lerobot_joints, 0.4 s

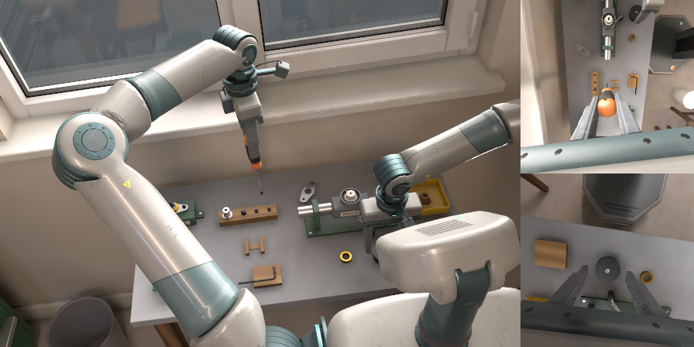R joints 100 22 -109 122 -91 72 -81, 465 -51 51, 0 0 -100, 0 100 0, 78. L joints 138 35 -126 97 127 -83 147, 584 234 333, 0 0 -100, -99 -17 0, 31. Torso joints 624. Base. Camera -235 191 1151, 67 3 -74, -8 -99 -11
{"right_j1.pos": 99.5, "right_j2.pos": 22.1, "right_j3.pos": -109.4, "right_j4.pos": 121.9, "right_j5.pos": -90.9, "right_j6.pos": 72.0, "right_j7.pos": -81.5, "right_grip.pos": 61, "left_j1.pos": 137.6, "left_j2.pos": 35.0, "left_j3.pos": -125.8, "left_j4.pos": 97.0, "left_j5.pos": 126.7, "left_j6.pos": -82.6, "left_j7.pos": 147.1, "left_grip.pos": 24, "t1.pos": 623.6, "forward.pos": 0.0, "left.pos": 0.0, "turn_left.pos": 0.0}

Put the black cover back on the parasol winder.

{"right_j1.pos": 97.6, "right_j2.pos": 21.5, "right_j3.pos": -111.0, "right_j4.pos": 121.1, "right_j5.pos": -93.6, "right_j6.pos": 70.9, "right_j7.pos": -81.0, "right_grip.pos": 61, "left_j1.pos": 137.6, "left_j2.pos": 35.0, "left_j3.pos": -125.8, "left_j4.pos": 97.0, "left_j5.pos": 126.7, "left_j6.pos": -82.6, "left_j7.pos": 147.0, "left_grip.pos": 17, "t1.pos": 623.9, "forward.pos": 0.1, "left.pos": 0.0, "turn_left.pos": 0.0}
